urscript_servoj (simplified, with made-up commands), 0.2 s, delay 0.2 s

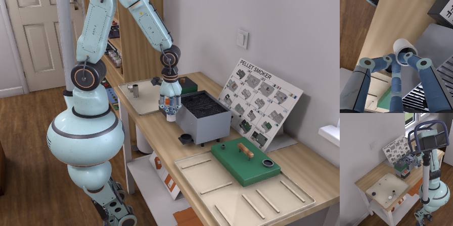R joints 30 10 135 5 32 -34, 289 -159 138, 0 2 -100, 100 0 0, 0, tips 0 -8 146, 8 4 147, -7 4 145. Torso joints 321. Base. Camera -185 -1200 786, 36 79 -50, 91 -41 -1
servoj([0.5150, 0.1714, 2.3599, 0.0930, 0.5567, -0.5897])
rq_move(254)
set_thumb([0.000, -0.008, 0.146])
set_index([0.008, 0.004, 0.147])
set_middle([-0.007, 0.004, 0.145])
set_torso([0.321])
set_base([0.000, 0.000, 0.0000])

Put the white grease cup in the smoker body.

servoj([0.7121, 0.3122, 2.1701, 0.0773, 0.6063, -0.7638])
rq_move(255)
set_thumb([0.000, -0.001, 0.142])
set_index([-0.005, -0.006, 0.138])
set_middle([0.002, 0.001, 0.140])
